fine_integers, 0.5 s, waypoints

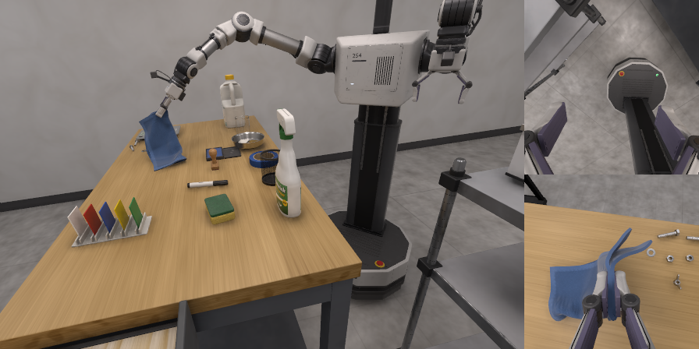R 647 -717 1098, 56 -36 -74, -55 -84 0, 5. L 432 247 1152, 0 0 -100, 0 -100 0, 96. Camera 1322 264 1339, -73 -52 -45, -55 83 -7
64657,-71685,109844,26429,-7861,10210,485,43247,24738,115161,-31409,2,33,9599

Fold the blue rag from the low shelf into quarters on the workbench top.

62181,-75642,104837,26299,-7655,9999,0,43246,24745,115158,-31406,5,18,9600
